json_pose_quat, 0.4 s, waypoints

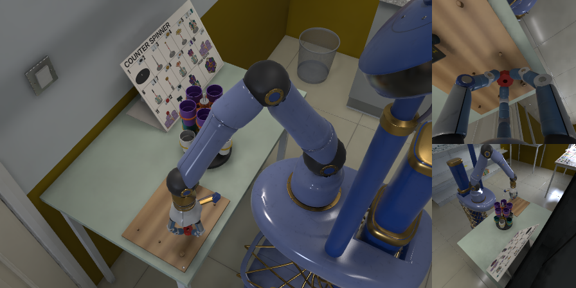R 330 280 58, 1 0 -100, -39 92 0, 23, tips 0 -17 146, 18 10 146, -19 12 146. Base. Camera -34 688 1156, 32 -52 -79, -86 -50 -2
{"arm": {"position": [0.330, 0.280, 0.058], "rotation": [0.004, -0.197, 0.980, 0.002], "gripper": 0.023, "thumb": [0.000, -0.017, 0.146], "index": [0.018, 0.010, 0.146], "middle": [-0.019, 0.012, 0.146]}, "base": [0.000, 0.000, 0.000]}

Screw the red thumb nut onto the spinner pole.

{"arm": {"position": [0.357, 0.215, 0.128], "rotation": [0.001, -0.266, 0.964, 0.003], "gripper": 0.009, "thumb": [0.000, -0.004, 0.140], "index": [0.002, 0.001, 0.137], "middle": [-0.003, 0.003, 0.138]}}
